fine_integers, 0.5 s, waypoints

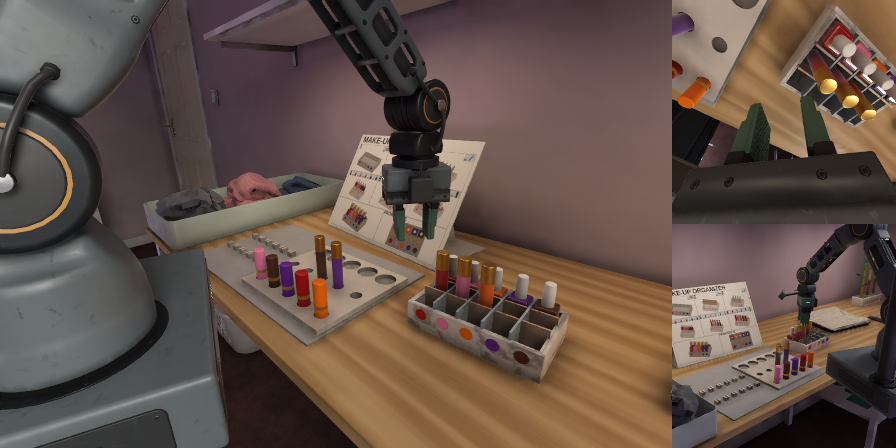R 499 86 162, 0 -1 -100, 93 -38 0, 35. Base. Camera 196 -352 358, 34 88 -33, 93 -38 -5
49878,8613,16169,26004,17525,-31,3473,0,0,0

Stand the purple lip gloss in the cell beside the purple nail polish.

41053,20113,14658,26049,17567,-63,3473,3,3,-2
